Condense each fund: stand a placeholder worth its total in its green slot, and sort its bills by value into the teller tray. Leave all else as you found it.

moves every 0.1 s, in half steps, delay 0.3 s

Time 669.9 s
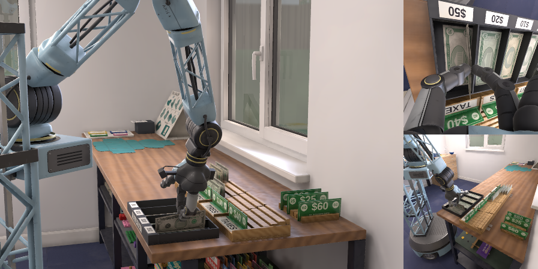C509 R486627634477592531473463589000t500488675i530625657m500510678r470625657e472463563

hold
hold
hold
Rt500497500m500502500
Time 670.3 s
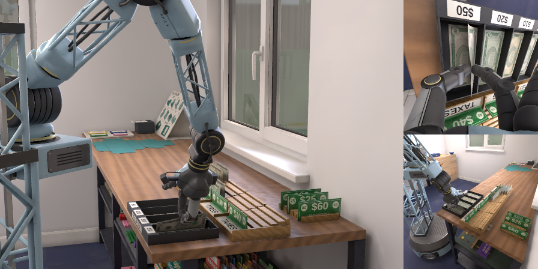C509 R487628631476591535474459587000t500488675i530625657m500510678r470625657e472467555

R500496498t500492500m500507500
R504472491498500498500t500491500m500509500
R506444481497502495500t500494500m500506500
R510420484490510488500t500498500m500502500e425424505
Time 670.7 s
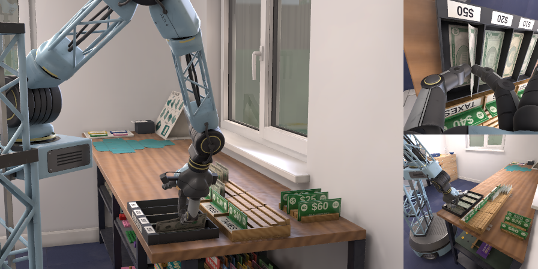C509 R486628631476591535474459587000t500487675i530625657m500511678r470625657e471467555

R512410492486516481500e412412518
R514420513485522483500e426418540
R516452540486528489500e466444564
R519478563487532493500e499464584
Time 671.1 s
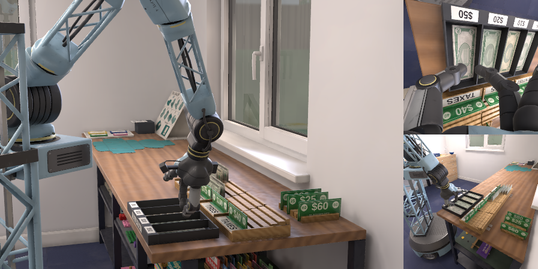C509 R488618628482593533475463589014t500480676i530625657m500518678r470625657e462457555

R519486574489532496500e509472592
R515490573490532498500e514478591
R516496571492532500500e519490586
R518502571492532500500e522496580
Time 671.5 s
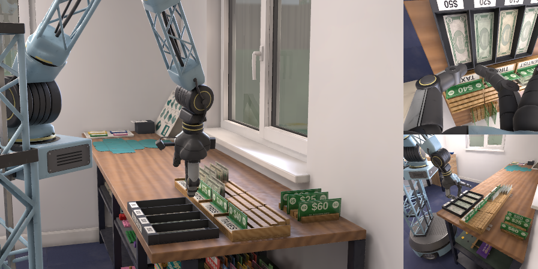C509 R493606637498597523493477597014t500480676i530625657m500517678r470625657e454442573

R517502575492534500500e523502576
R517500583489536502500e527510575
R520500588489538504500e532518570
R523500593489542504500e540526564
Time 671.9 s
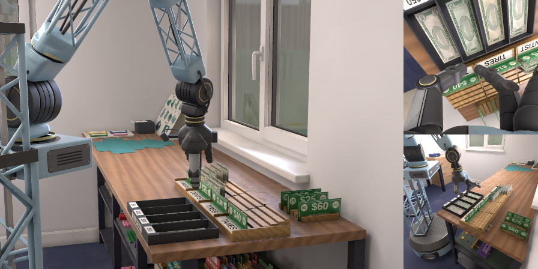C509 R496605650502598517513483598014t500481676i530625657m500517678r470625657e457441587

R524500597489544504500e550538553
R524502601491544506500e550542562
R527502606490548508500e542540580
R529502614490550508500e535542595
